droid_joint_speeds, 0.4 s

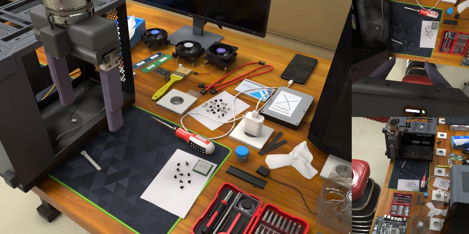R joints -24 -3 122 1 62 24, 374 163 239, -1 1 -100, 0 -100 -1, 102. Camera 94 -209 600, 62 44 -65, 57 -82 -1

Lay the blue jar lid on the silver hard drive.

[0.43, 0.37, -0.26, -0.01, -0.11, -0.42, 0.34]
